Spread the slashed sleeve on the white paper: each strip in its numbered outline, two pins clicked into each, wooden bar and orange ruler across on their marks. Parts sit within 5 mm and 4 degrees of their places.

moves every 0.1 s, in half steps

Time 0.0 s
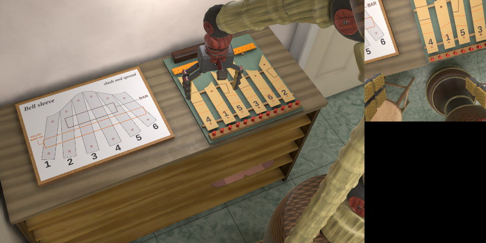C555 R530756457500600500598500519132e583621395

R502496499
B502500503
B507501511
B515502523
B523503535
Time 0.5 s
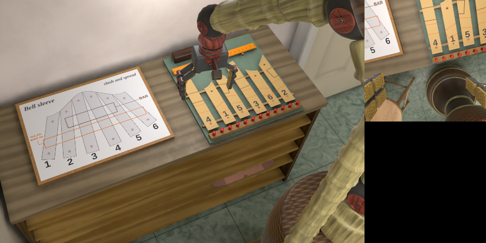C555 R524756457500600500597500524132e580622397

B529503545
R502498499 B534504553
B538505560
B542506564
B543507567
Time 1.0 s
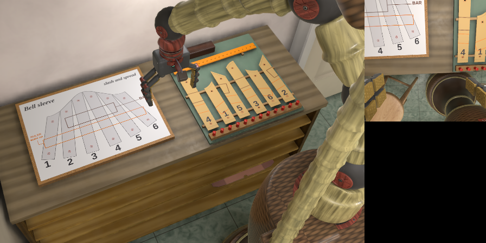C555 R497756454501600500590500543132e565622406

B543507567
B541506564
B538505559
B534505553
B529504544
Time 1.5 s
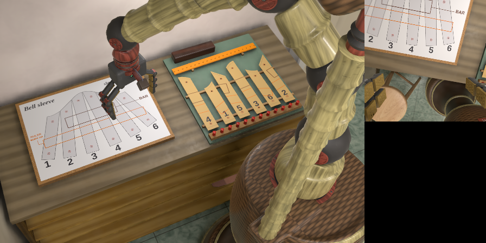C555 R469756444501600500579499561132e546621412

B522503534
B515501523
B507501511
hold
hold
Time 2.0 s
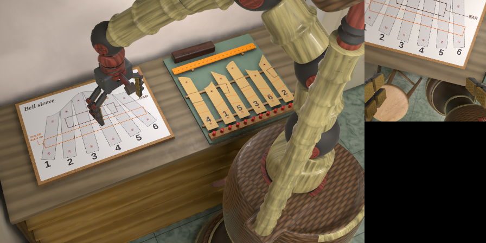C555 R463756441501600500575499566132e540621413

hold
hold
hold
R502502499
R504514498e494522501
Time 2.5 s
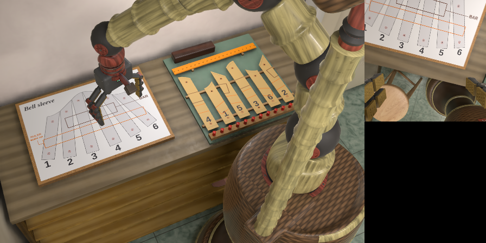C555 R462757441501600500575500566132e540622413

R504530498e495538503
R504544500e493550503
R503550501e488552503
R503548501e490550502
R504544498e490548502
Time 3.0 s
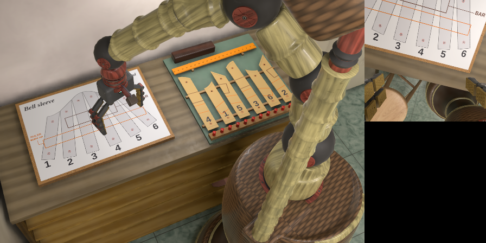C555 R463770441501600500575499566132e539633413

R502536499e494544501
R504538498e492546502
R503536501e495546503
R503538501e495546503
R503538501e495546503
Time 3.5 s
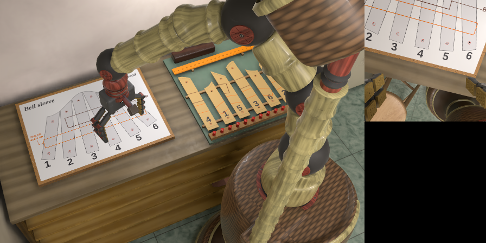C555 R463781441501600500575500566132e539643413

R502538499e494546501
R502530499e498542501
R502516499e500532500
hold
hold
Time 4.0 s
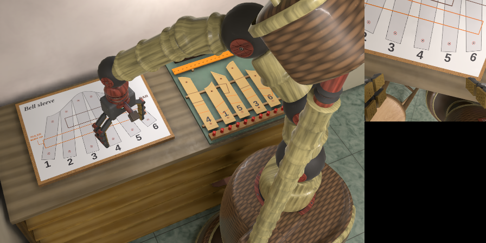C555 R463786441501600500575500566132e540652413

hold
hold
hold
R512498506
R523498511
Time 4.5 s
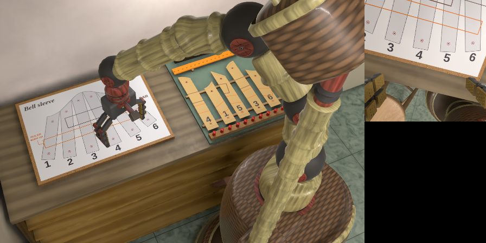C555 R464786441501600500575499566132e540651413

R539500521
R552502531500502500460
R571504542500506500460
R583504549500510500460
R589504553502510499500
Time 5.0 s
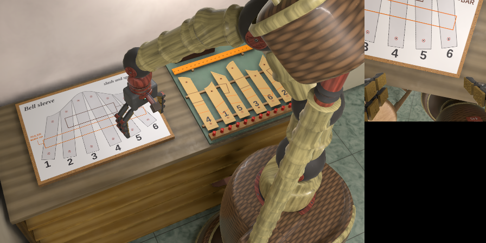C555 R480788451500600499578501562124e548649415

R593506556502510499460
R593506556502510499460
R595506557502510499460
R594506557502510499460
R595506557502510499460
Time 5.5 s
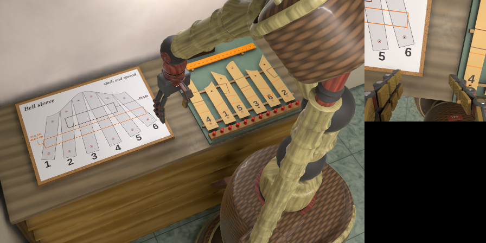C555 R504790466499600499584501555079e560646418

R595506555501510497467
R594506557501510497500
R594508557501510497500
R595508557502510499500
R593508556504510498500
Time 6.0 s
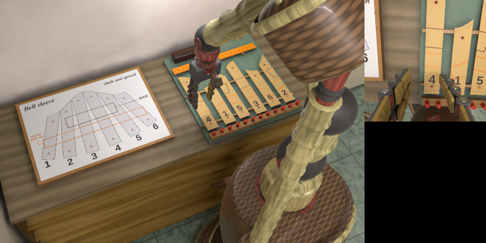C555 R528793480499600499588502547051e568646422

R589508553504510498500
R576508544501510497500
R561508535501508497500
R543506526
R528502518501502497500
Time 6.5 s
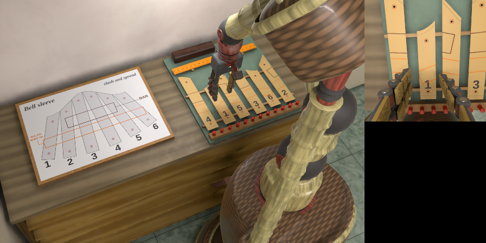C555 R544795490499600500591501541051e572647427

hold
R505498502
R502498499502500499500
hold
R500500500500500500495
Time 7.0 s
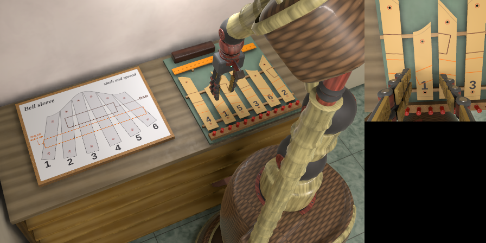C555 R545795490500600500591500541051e573647427

R499512498
R497528499
R497536499
R499536498
R499534498
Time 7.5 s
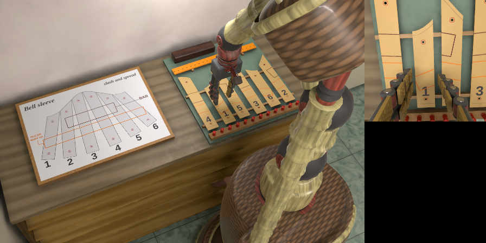C555 R544804490500600499591500541046e570650433

R499532498
R501530497
R501526497
R502520499
R502516499
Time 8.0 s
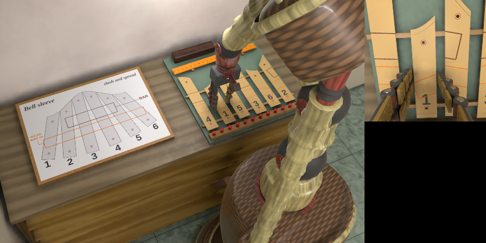C555 R544811490500600500591500541046e568654438

R502512499
R501506497
hold
R500498500
R500498500503500501495
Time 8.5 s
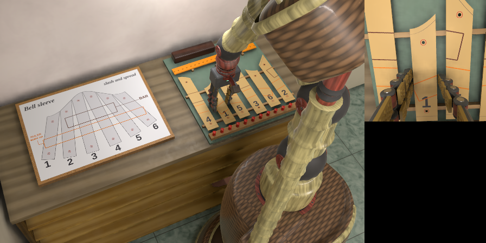C555 R544813490500600500591500541046e567655439

hold
R502496499500500500500
R502496499
hold
hold
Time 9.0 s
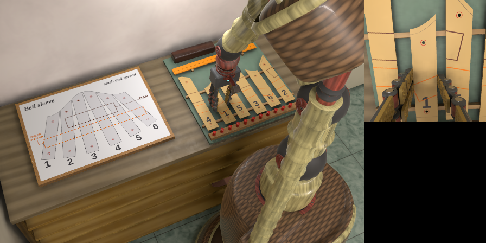C555 R544813490500600500591500541042e567655439

hold
hold
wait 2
R501494497
hold
hold
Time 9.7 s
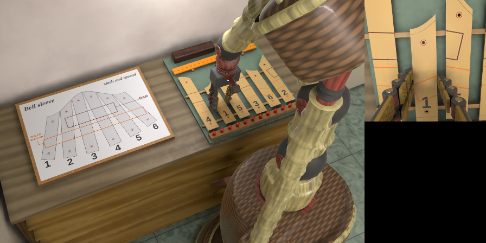C555 R544812490500600500591500541042e567654439

R502498499
hold
R502496499
R502488499
R502478499
R499462498
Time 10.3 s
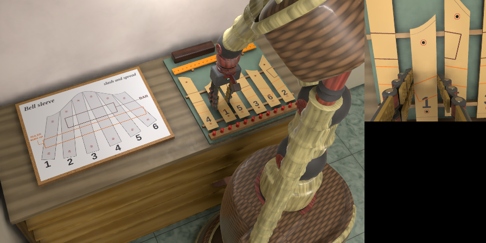C555 R544810490500600500591500541042e568654438

R496448495500502500500
R479436492500504500500
R456434487500504500500
R427444481500506500500
R407456476498506501500
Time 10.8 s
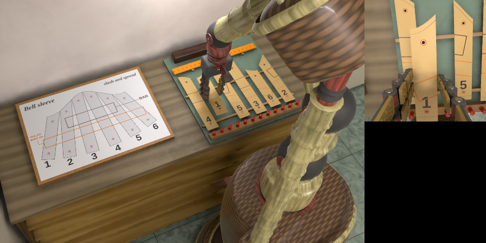C555 R533795487500600501593499537042e569648427

R394472473498506501500
R390482473498506501500
R389492471498506501500
R389494471499508503500
R390498468499508503500
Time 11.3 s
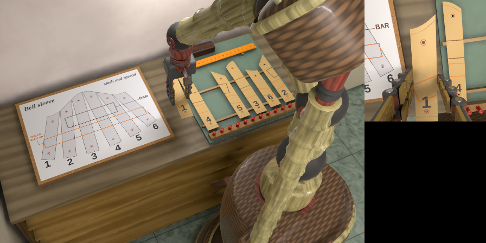C555 R504792480501600500595499531042e558649426

R390498468499506503500
R389498471499506503500
R390498473499506503500
R390498473499506503500
R389498471499508503500
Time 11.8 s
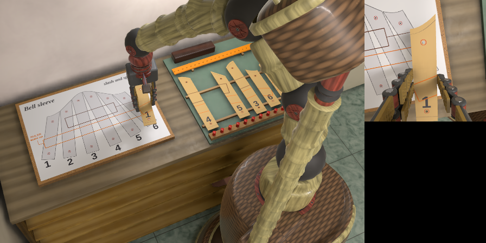C555 R475792473501600500597499526042e542654427

R389500471499508503500
R390500473499506503500
R390498473499506503500
R391498472499506503500
R391498470499506503500
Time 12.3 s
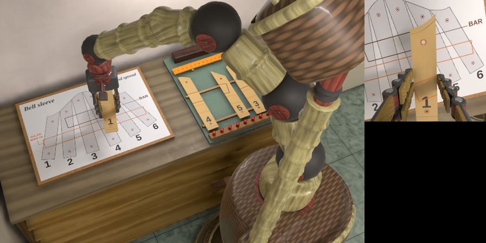C555 R445792465501600500598499520042e525663427

R391498470501508502500
R390502473501508502500
R391508472499506503500
R392516474500506504500
R397522474500506504500
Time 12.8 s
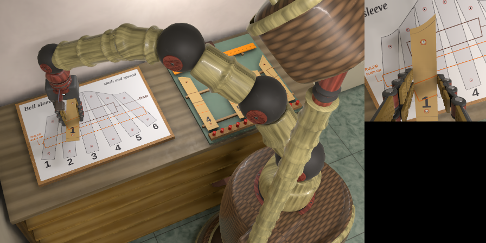C555 R416795458501600500599499513042e507677425

R409530477499506503500
R422536480501506502500
R442538485501504502500
R459534488
R475526494499502503500
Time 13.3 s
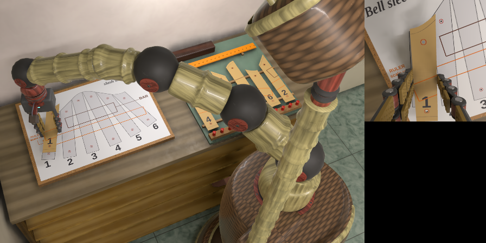C555 R399805454501600500599499510042e493695425

R485516496
R495506498
R500500500
hold
R504496500
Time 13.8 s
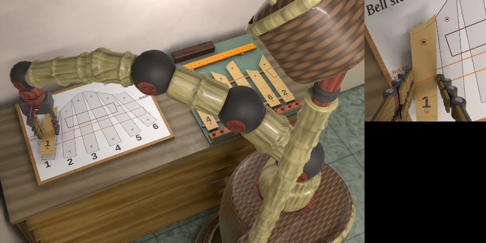C555 R397807453500600500600500509042e491698425

R504498500501502502500
R502506499
R502516499500504500500
R502524499
R502524499
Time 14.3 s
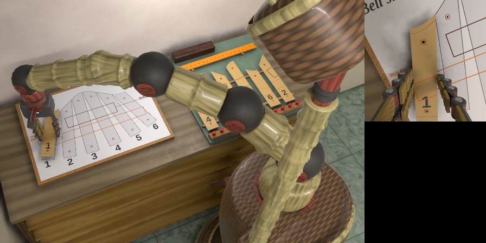C555 R397811453500600500600500507042e491700425

R502518499
R503510501
R503502501
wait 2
R504498498500500500503
hold
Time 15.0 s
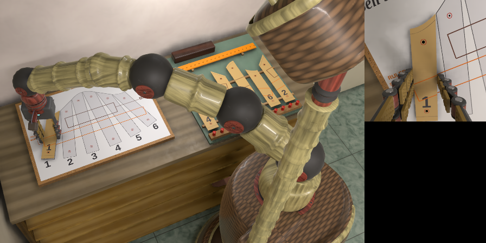C555 R397813453500600500600500507042e490702425

R504492498
R504480498
R504458500
R510434502
R528422509501498502500
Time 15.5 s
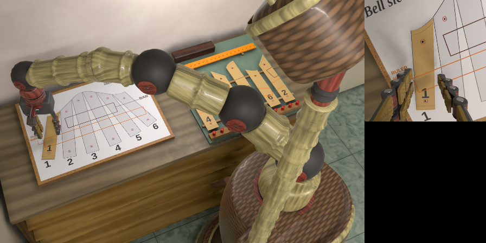C555 R398804454500600500600500507045e492697425

R559422516501496502500
R587438525500494500500
R603454531499494498500
R610474532499496498500
R613486533499496498500
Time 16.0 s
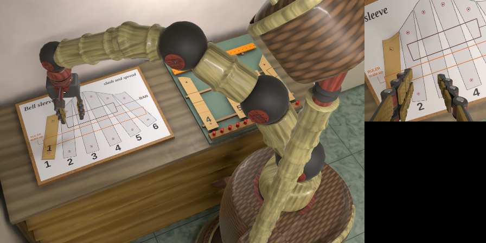C555 R422793460499600500599501512045e508676426

R615492532499494498500
R615494532499494498500
R615496532501496497500
R615496532501496497500
R613496533501494497500
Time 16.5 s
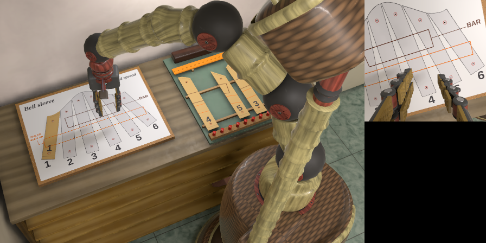C555 R451792469499600500599501516045e526663427

R614496535500494500500
R614498535499496498500
R613496533501496497500
R613498533501494497500
R615496532
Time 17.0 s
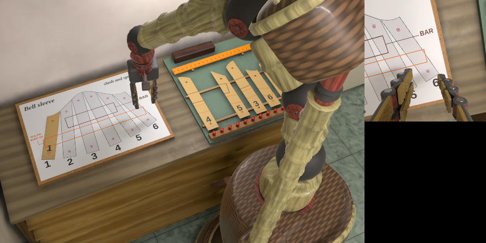C555 R480792477499600500598501521045e543655428

R616496534502496499500
R615496532501494497500
R613498533501494497500
R614498535501494497500
R614498535
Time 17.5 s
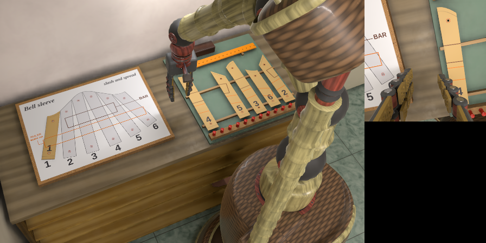C555 R510792486499600500597501526045e558650428

R614496535499496498500
R614496535501494497500
R614496535501494497500
R613498533501494497500
R614498535501494497500
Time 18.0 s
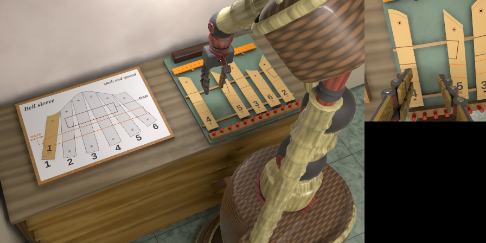C555 R539792494499600500595501530045e570648428

R616498534
R614496535501496497500
R613498533501494497500
R613500533501494497500
R614504535501496497500
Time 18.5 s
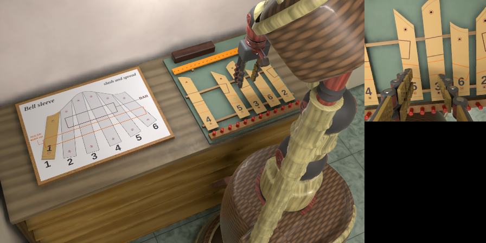C555 R568793502498600500594502535045e580648430

R614508535501496497500
R611514534501494497500
R610522532501494497500e535514545
R600530528501496497500e532518549
R582534523501496497500e529522548
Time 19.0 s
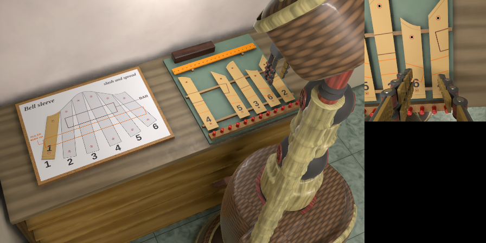C555 R595799510498600499592502539045e590651440

R559534516e521524539
R536526512503498496500e515520531
R519516507e506514522
R506504504e502506513
hold
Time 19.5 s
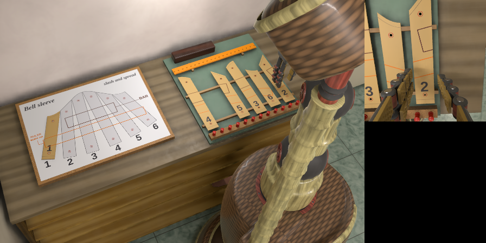C555 R602804512499600500592501540045e594654446

hold
hold
R497508499
R494520501500498500500
R494526501
R497524499
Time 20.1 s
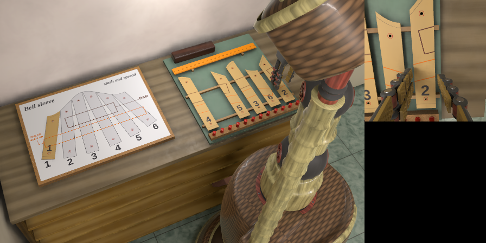C555 R602808513500600500591500541045e593656449

R500520496
R500516496
R499510498
R499506498
hold
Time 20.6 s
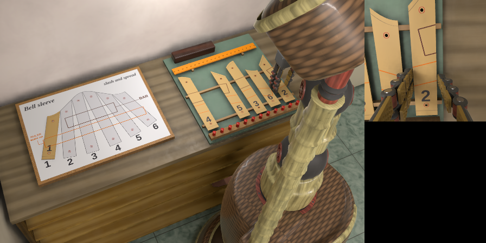C555 R601813513500600500591500541045e594658452

hold
R501496497500500500496
hold
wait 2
R499498498
hold
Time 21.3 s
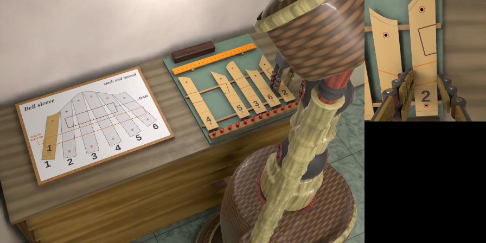C555 R602813513500600500591500541042e594659452

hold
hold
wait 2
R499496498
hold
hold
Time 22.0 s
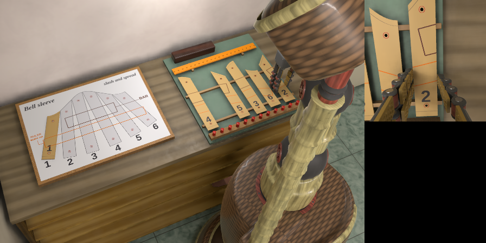C555 R601813513500600500591500541042e594659452

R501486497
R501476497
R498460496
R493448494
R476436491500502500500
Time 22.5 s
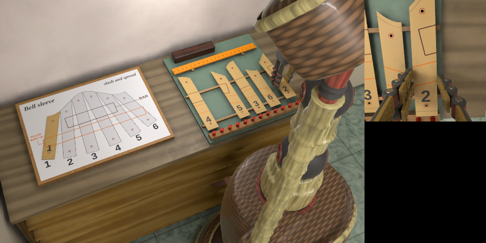C555 R601806512500600500591500541042e593655447

R457434485
R429442476500504500500
R408456468
R395470466
R393482465498502501500
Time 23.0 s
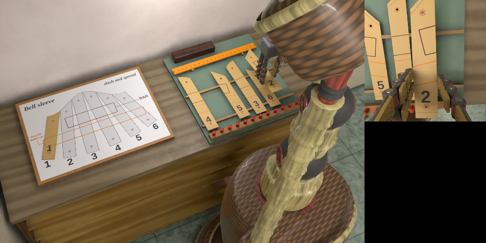C555 R582793507500600501592499539042e585648434

R392490463498504501500
R389494462499504503500
R389496462
R389498462499504503500
R390500464
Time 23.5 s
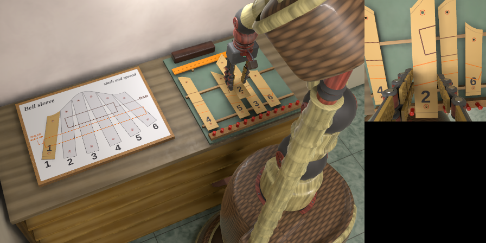C555 R554792497501600500593499536042e576647429

R390500464499502503500
R390498464499502503500
R389498462500504504500
R389498462500504504500
R390498464
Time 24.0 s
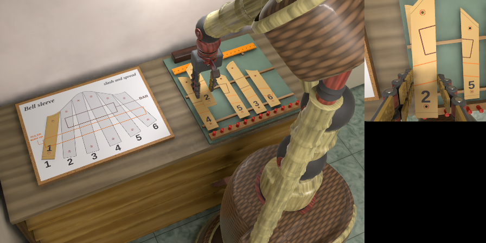C555 R525792488501600501594499533042e565648427

R391498465499502503500
R389498466499504503500
R390498464
R390498464499504503500
R390498464
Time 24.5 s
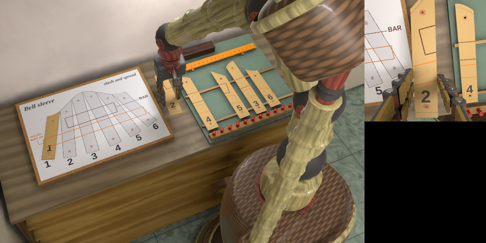C555 R496792479501600501595499531042e552651427

R391500465499502503500
R391498465499502503500
R391498465497504504500
R392498463
R391498465499504503500
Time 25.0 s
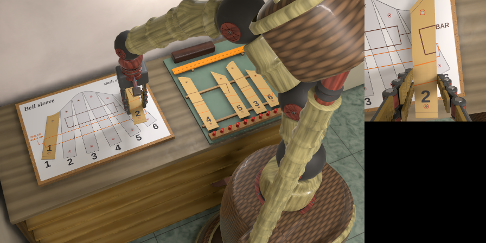C555 R467792470501600500596499528042e537657427

R391500465
R393502465
R393504465499502503500
R393508465499504503500
R393516466499504503500
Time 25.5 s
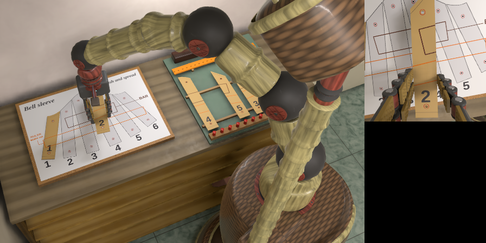C555 R439793461501600500597499526042e519667425

R398524466
R411530471499502503500
R426536475501504502500
R442538481
R460536486
